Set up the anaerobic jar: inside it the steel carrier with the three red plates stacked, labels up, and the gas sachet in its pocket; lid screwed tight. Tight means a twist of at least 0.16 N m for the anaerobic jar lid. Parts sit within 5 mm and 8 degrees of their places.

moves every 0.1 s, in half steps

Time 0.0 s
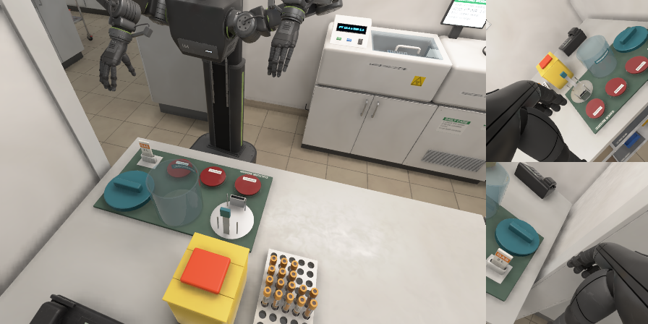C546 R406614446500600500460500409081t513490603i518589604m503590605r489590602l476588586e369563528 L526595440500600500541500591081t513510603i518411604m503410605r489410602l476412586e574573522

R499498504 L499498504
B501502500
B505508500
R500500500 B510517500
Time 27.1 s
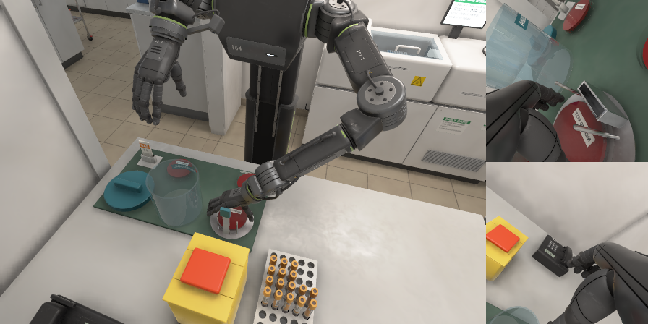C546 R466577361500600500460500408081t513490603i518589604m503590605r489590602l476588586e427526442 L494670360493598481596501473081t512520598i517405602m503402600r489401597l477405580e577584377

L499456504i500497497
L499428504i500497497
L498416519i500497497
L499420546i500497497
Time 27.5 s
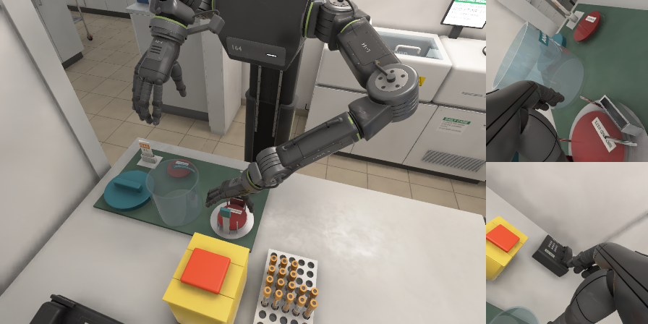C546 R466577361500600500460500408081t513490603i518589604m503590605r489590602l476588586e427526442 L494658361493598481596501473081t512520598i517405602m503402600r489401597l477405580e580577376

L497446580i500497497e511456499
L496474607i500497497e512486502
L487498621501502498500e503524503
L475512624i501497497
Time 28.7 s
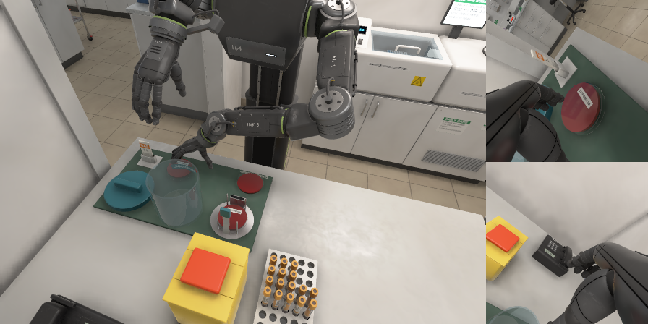C546 R465577361500600500460500408081t513490603i518589604m503590605r489590602l476588586e427526442 L460662403494598480596500472081t512520598i517405602m503402600r489401597l477405580e553593379

L413518535i501497497e411522531
L437512527i501497497e439516525
L465506515i500497497e463510517
L485504506i500497497e484506507
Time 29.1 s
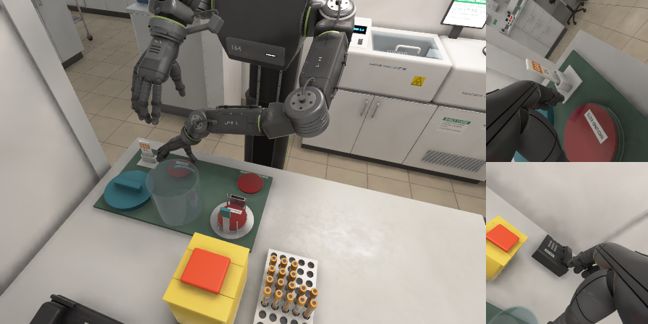C546 R465577361500600500460500408081t513490603i518589604m503590605r489590602l476588586e428526442 L449664407495598480596500472081t512520598i517405602m503402600r489401597l477405580e540596384

L496500502i500497497e495502503
Li500497497e500500500
L502498501500502500500i500497497
Li500497497
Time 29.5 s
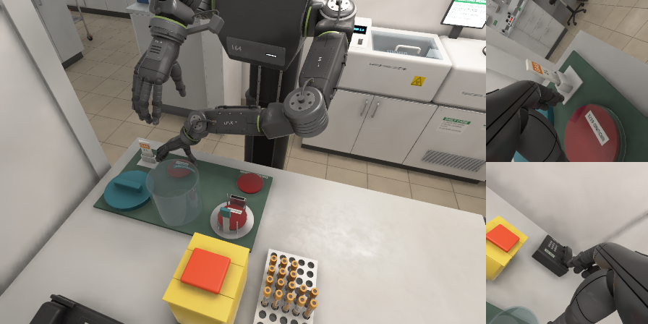C546 R465577361500600500460500408081t513490603i518589604m503590605r489590602l476588586e427526442 L449665407494598480596500472081t512520598i517405602m503402600r489401597l477405580e539596384

hold
Li501497497
L502504501i501497497
L503510500i500497497
L504520501i500497497
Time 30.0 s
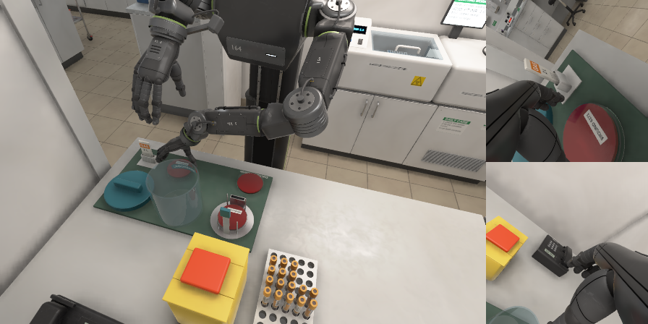C546 R465577361500600500460500408081t513490603i518589604m503590605r489590602l476588586e427526442 L449666407494598480596500472081t512520598i517405602m503402600r489401597l477405580e539596384

L504526501i500497497
L503530503i500497497
L503528503i500497497
L502520501i500497497
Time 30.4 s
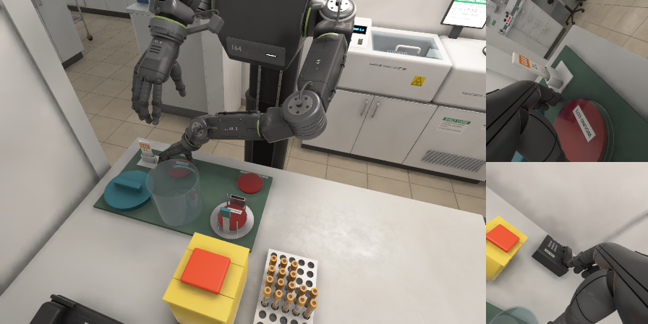C546 R465577361500600500460500408081t513490603i518589604m503590605r489590602l476588586e427526442 L449671407494598480596500472081t512520598i517405602m503402600r489401597l477405580e539599385

hold
L502502501
Li501497497
Lt501495503i500511504m500505503r500507504l500510507
Lt500489506m500511505r500512505
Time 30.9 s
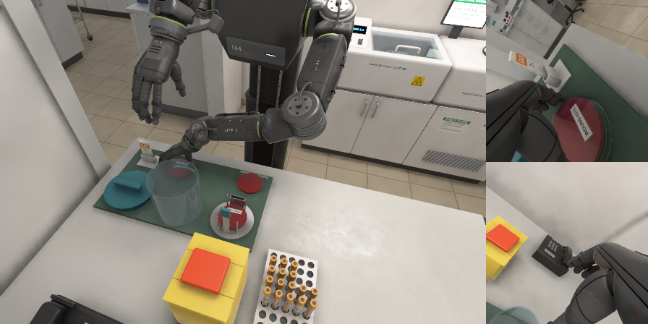C546 R465577361500600500460500408081t513490603i518589604m503590605r489590602l476588586e427526442 L449672407494598480596500472081t512519599i517408603m503403601r489402598l477407582e539600386

Lt500489505i500507502m500512504r500513504
Lt500495502i501496499m500505502r500504502l500503502
Lt500493502i500501500m500497499r500504500
Lt501487503i500506501m500497499r500502500
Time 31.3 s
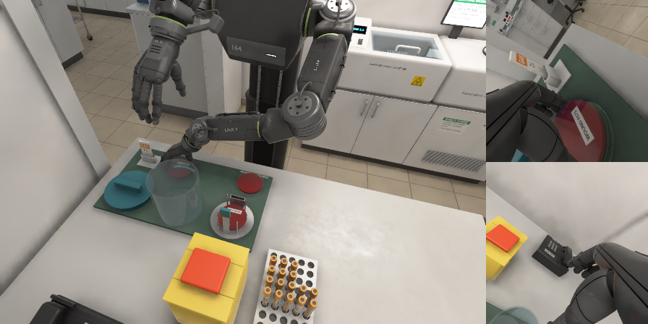C546 R465577361500600500460500408081t513490603i518589604m503590605r489590602l476588586e427526442 L449672407494598480596500472081t512512603i518414605m503412605r489413602l477415587e539600386

Lt501484503i499512503m500501500
hold
Lt501481504i500517501m500507502r500504500l500503502
Lt501483504i500515501m500506501r500507500l500505503
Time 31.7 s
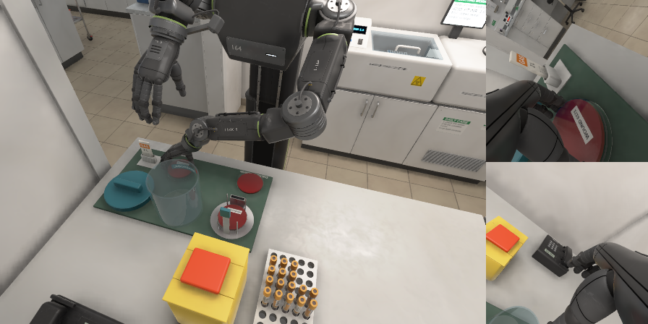C546 R465577361500600500460500408081t513490603i518589604m503590605r489590602l476588586e427526442 L449671407494598480596500472081t512510603i518415606m503413605r489416602l477416588e539600386

Lt501483504
Lt502484503i499512501
Lt502480504i499516501r500502500
Lt502479504m500504500r500503500
L502494501i499517502
